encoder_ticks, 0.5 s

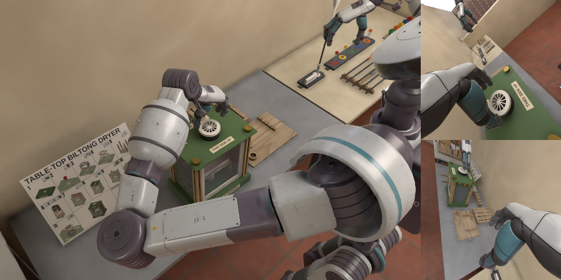R joints 126 102 -109 115 108 -69 -33, 453 -519 436, -1 0 -100, 70 71 0, 88, tips 21 4 153, 34 112 155, 9 112 155. L joints 63 52 -53 121 88 -72 -33, 535 107 361, 15 0 -99, 0 100 1, 88, tips 22 -4 153, 34 -112 155, 9 -112 154. Torso joints 565. Base. Camera -126 678 1241, 50 -43 -75, -66 -75 0
3480,3203,808,3354,3282,1265,1671,88,21,4,153,34,112,155,9,112,155,2769,2641,1443,3423,3052,1234,1669,88,22,-4,153,34,-112,155,9,-112,154,565,0,0,2048

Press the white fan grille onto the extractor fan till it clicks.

3480,3204,808,3354,3282,1265,1670,88,21,4,153,34,112,155,9,111,155,2726,2785,1510,3456,3115,1268,1698,87,22,-4,153,33,-112,155,9,-112,154,565,0,0,2048
